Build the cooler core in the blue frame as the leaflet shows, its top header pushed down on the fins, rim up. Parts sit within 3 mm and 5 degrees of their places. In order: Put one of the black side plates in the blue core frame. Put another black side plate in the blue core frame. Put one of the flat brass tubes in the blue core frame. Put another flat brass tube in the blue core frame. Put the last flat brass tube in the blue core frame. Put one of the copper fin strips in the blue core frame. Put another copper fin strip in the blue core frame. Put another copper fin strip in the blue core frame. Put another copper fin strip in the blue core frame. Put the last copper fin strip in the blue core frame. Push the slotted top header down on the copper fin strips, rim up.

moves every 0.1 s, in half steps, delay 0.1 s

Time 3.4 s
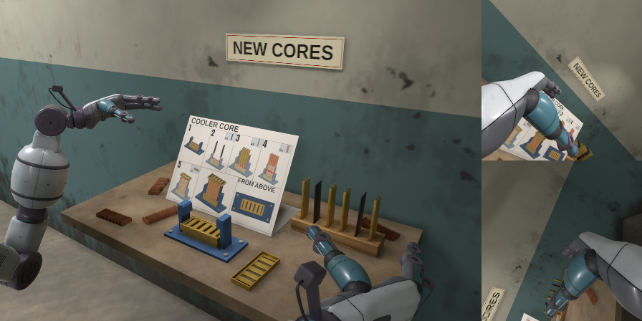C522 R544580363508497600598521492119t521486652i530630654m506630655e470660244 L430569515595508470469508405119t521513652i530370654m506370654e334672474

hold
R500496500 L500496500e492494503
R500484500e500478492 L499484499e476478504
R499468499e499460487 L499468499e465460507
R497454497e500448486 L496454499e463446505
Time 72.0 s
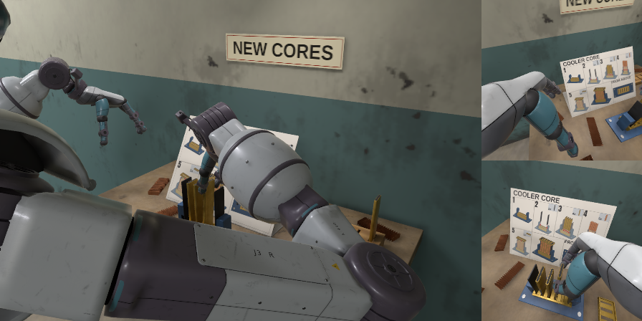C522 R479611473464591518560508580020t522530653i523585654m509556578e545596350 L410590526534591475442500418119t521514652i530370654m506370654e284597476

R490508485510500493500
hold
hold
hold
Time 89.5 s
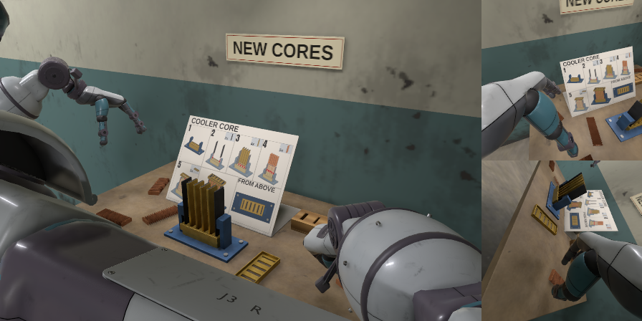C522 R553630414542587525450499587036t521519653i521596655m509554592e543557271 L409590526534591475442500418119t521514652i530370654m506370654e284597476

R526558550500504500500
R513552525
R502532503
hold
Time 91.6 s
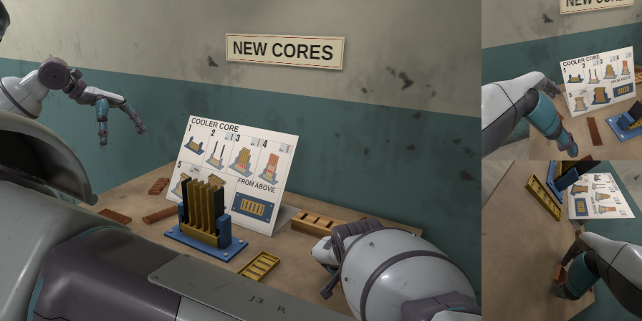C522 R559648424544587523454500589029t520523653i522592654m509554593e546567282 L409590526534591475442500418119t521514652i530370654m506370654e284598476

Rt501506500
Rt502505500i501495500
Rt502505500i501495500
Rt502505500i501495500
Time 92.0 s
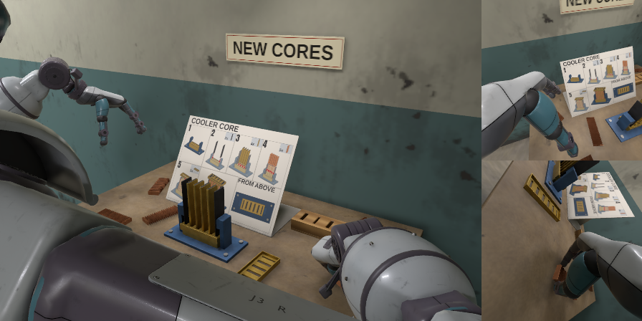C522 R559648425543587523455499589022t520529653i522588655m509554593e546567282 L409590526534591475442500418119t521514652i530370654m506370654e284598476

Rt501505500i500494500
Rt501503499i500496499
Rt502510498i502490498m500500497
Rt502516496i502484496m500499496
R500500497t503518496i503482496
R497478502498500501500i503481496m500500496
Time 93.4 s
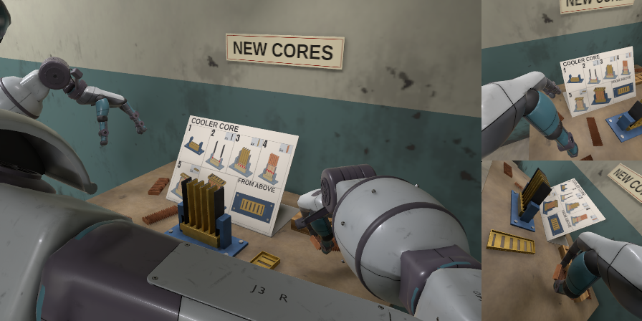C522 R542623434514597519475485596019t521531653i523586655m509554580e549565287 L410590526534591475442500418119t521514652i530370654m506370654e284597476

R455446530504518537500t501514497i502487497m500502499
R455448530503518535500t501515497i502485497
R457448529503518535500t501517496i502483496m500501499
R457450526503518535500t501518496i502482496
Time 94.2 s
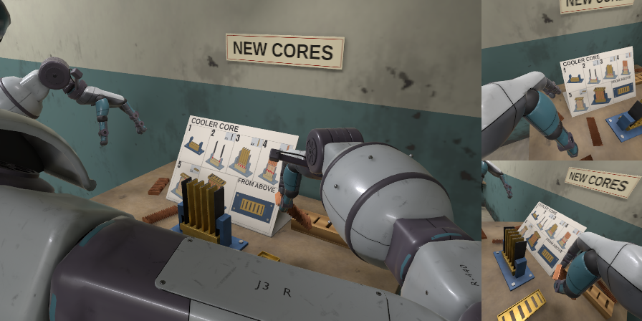C522 R522601445471593524510478597019t520531653i522585655m509556578e551567294 L410590526534591475442500418119t521514652i530370654m506370654e284597476

R457452526503518535500
R457452526503518535500
R454452525503518535500
R453450526504518537500
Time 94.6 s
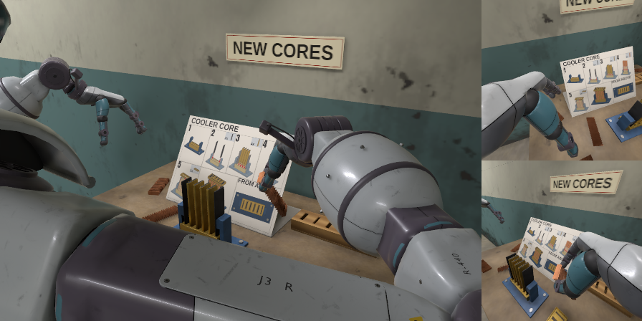C522 R512591451452583530528482594019t520531653i522585655m509556578e552567298 L410590526534591475442500418119t521514652i530370654m506370654e284597476

R451450528504518537500
R451448528503518535500
R449446529504518534500
R445444529504518534500e506506533
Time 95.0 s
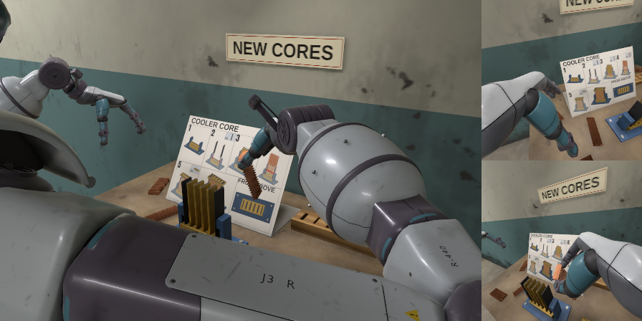C522 R502580457438568538543489589019t520531653i522585655m509556578e553569303 L410590526534591475442500418119t521514652i530370654m506370654e284597476

R440448530504518537500e505508538
R434468535503516535500
R434498535502516530500
R456530524501510519500
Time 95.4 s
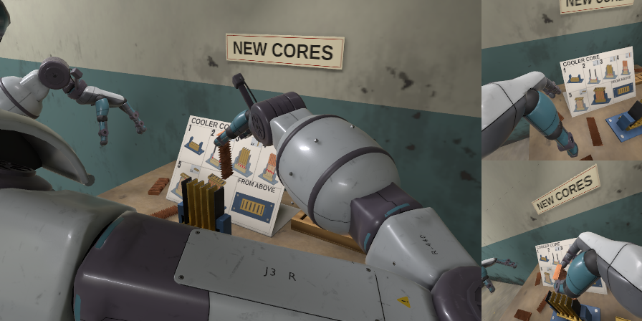C522 R488573464429552547555500583019t520531653i522586655m509556578e553574312 L409590526534591475442500418119t521514652i530370654m506370654e284597476

R483544510
R500534500t502516496i502484496
R500514497t502510498i502490498
Rt501508499i501492498
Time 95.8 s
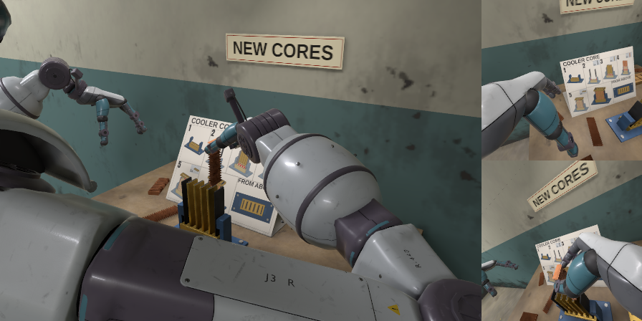C522 R486579465428550549557501582019t520531653i522586655m509556578e552578312 L410590526534591475442500418119t521514652i530370654m506370654e284597476

hold
hold
hold
R497512500498500497500t501508499i501493499
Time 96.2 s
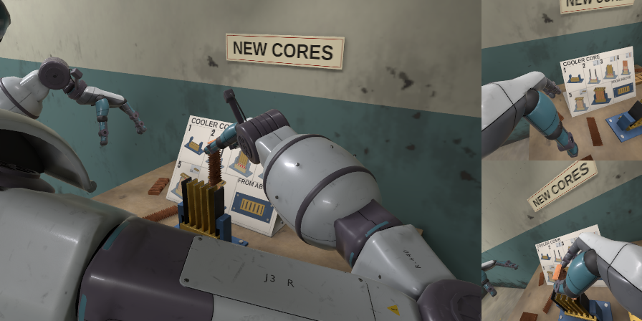C522 R486579465428550549557501582020t520530653i522586655m509556578e552578312 L410590526534591475442500418119t521514652i530370654m506370654e284597476

R496524501497498495500t501507499i501494499
R496530501t501506499i501495499m500500501
R500526500498500497500m500500502
R502520499495500493500m500500503e501496502
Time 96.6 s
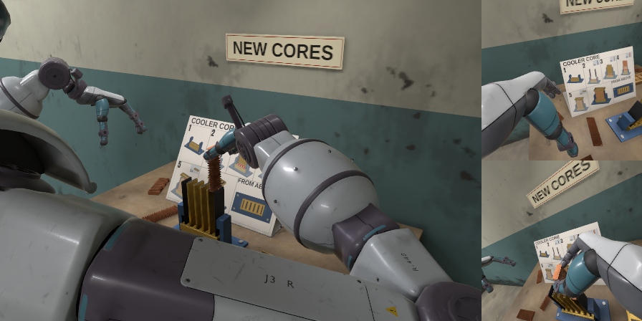C522 R486584465429552547556501583020t521530653i523586655m509556579e552580313 L410590526534591475442500418119t521514652i530370654m506370654e284597476

R500510500494500487500t501505499e505488511
R497504502488500479500
R495502503483500473500m500499501
R495502503480502468500
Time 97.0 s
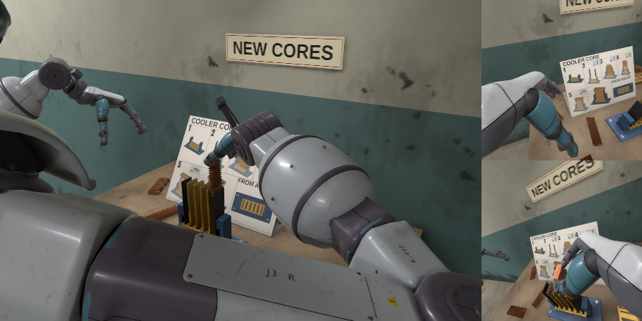C522 R486586465437564543556500583020t521530653i523586655m509555582e553577317 L410590526534591475442500418119t521514652i530370654m506370654e284598476

R495502503478502466500t500507499
R493502505478500466500t500508499i500493499m500500499
R493502505478500466500m500501498
R493504505477500465500t501509498i501491498e505466575
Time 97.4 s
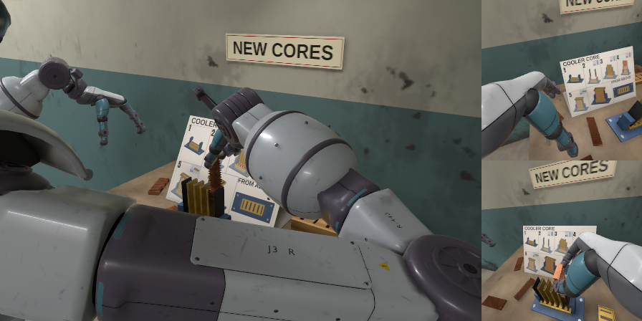C522 R485588465454583533557499582020t521531654i522586655m509555581e554573330 L410590526534591475442500418119t521514652i530370654m506370654e284597476

R493504505478500466500t501510498i502490498m500501498
R493502505483500473500
R495502503486500480500
R498502501492500489500t501508498i501492498m500500499
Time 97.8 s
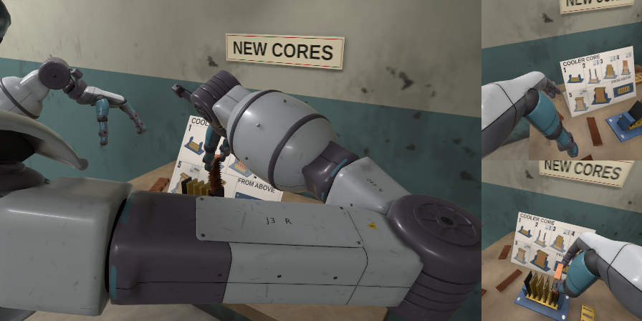C522 R485589466471593522556498583020t521531653i523586655m509556579e555568342 L410590526534591475442500418119t521514652i530370654m506370654e284598476

Rt500505499i500495499
Rt500504499i500496499m500499502
Rm500499503
R500502500m500499504
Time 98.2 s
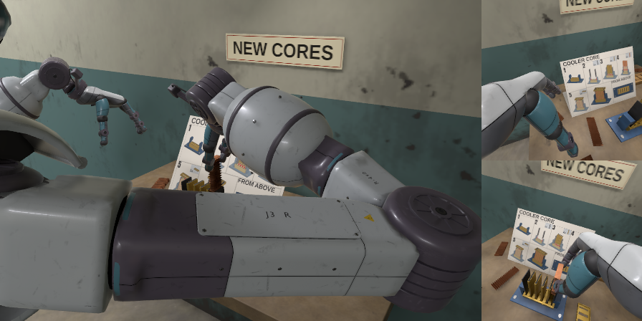C522 R485589465473594521556498583020t521530653i523586654m509555581e554568343 L410590526534591475442500418119t521514652i530370654m506370654e284598476

R500516500500504500500
R500534500500506503500
R499548498498506504500
R502556499500506503500
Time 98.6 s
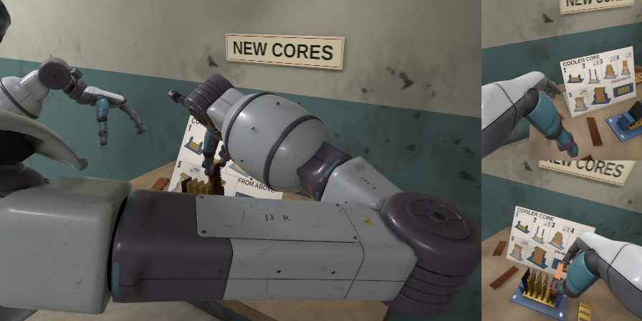C522 R485595465472594521559500581020t521530653i523586654m509555583e554571343 L410590526534591475442500418119t521514652i530370654m506370654e284598476

R502564499501504502500e497528482
R500572500e496530483
R500568500e495530486
R500560500e495528489
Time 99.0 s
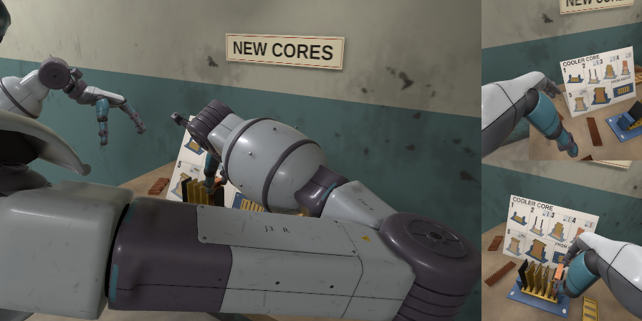C522 R485608465472593522560500580020t521530653i523586654m509555583e553577340 L410590526534591475442500418119t521514652i530370654m506370654e284598476

R502544499
R500528500
R500514500
hold
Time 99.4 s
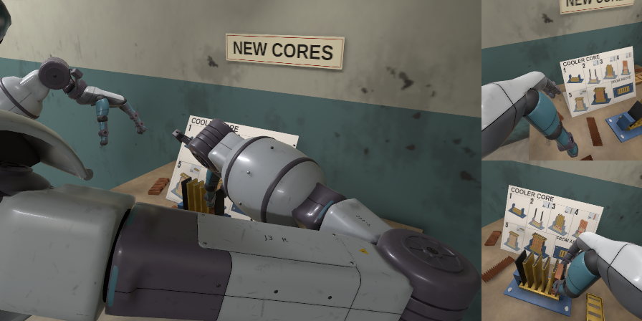C522 R485615465472593522560500580020t521530653i523586654m509555583e552580339 L410590526534591475442500418119t521514652i530370654m506370654e284598476

hold
Rt500506499m500500501
Rt500505499
Rt500502500i500498500
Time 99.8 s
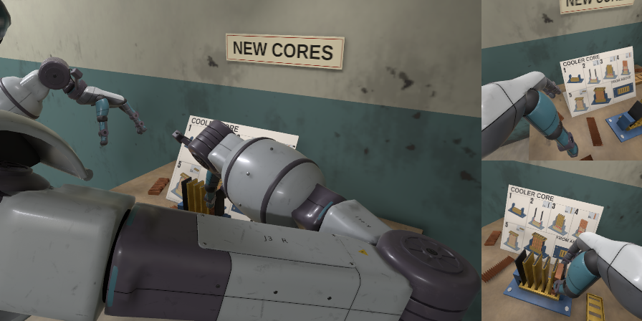C522 R485615465472593522560500580020t521530653i523586654m509555584e552580339 L410590526534591475442500418119t521514652i530370654m506370654e284598476

Rt500499500i500501500m500500499
Rm500500499
Rt500499500i500501500
Rt500499500i500501500
Rt500498500i500502500
Rt500494500i499505500m500500501
Ri499505500m500500505
Rt501496500m500500507
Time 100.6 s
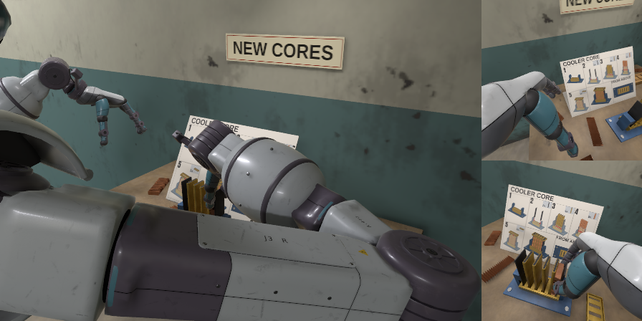C522 R485615465472593522560500580027t520525653i522591655m509555583e552580339 L410590526534591475442500418119t521514652i530370654m506370654e284598476

Rt501498500m500500507
Rm499500505
hold
Rm500500502
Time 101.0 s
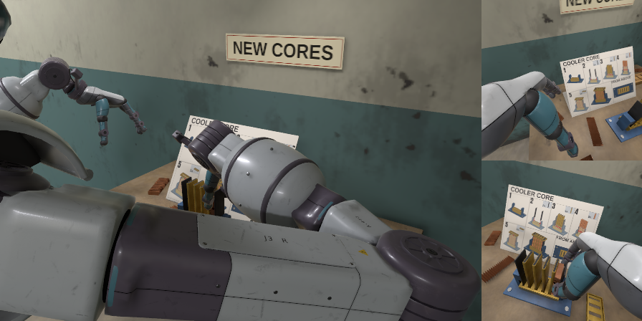C522 R485615465472593522560500580031t521522653i522593655m508554592e552580339 L410590526534591475442500418119t521514652i530370654m506370654e284598476

Rm500500501
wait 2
R500474500t500498500i500502500
R502444499t500497500i500503500
R514414495499502498500e509454509
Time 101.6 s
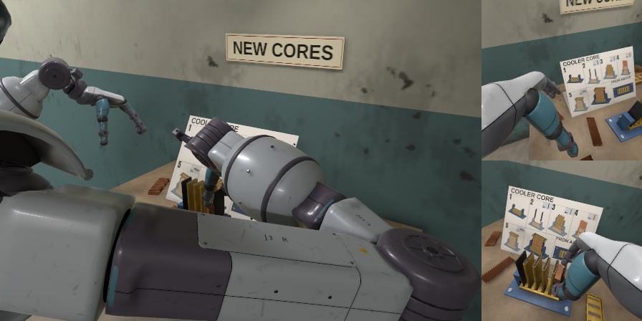C522 R485610465472593522560499580033t521521653i522595655m508554593e553578340 L410590526534591475442500418119t521514652i530370654m506370654e284598476

R531412488495502496500e512444499
R560444477493504493500e512452472
R584494467490506493500e508474445
R597532463489506491500e504490433
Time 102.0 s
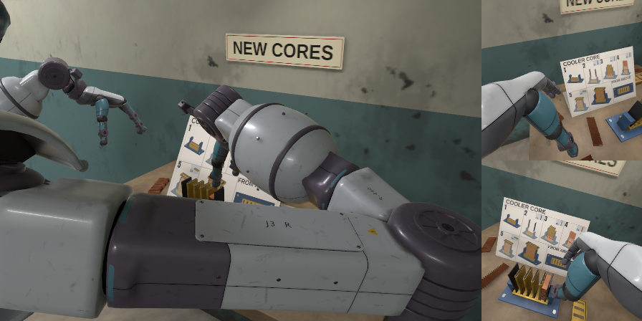C522 R496599461476595518563501578035t521520653i522596655m508554593e555569334 L409590526535591475442500418119t521514652i530370654m506370654e284598476

R596548466487506489500e503494439
R595556474486506488500
R598552486488508487500
R602546506488508487500
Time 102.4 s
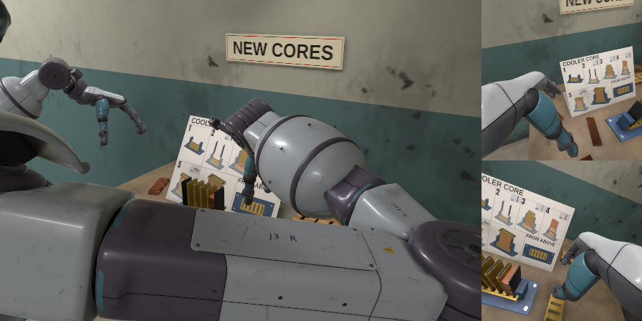C522 R516609456484598511566502575035t521520653i522596655m508554593e555569324 L410590526534591475442500418119t521514652i530370654m506370654e284598476

R601542521488508487500
R600538537485508486500e501502539
R598534548485508486500e499500554
R597528556487508485500e498500563
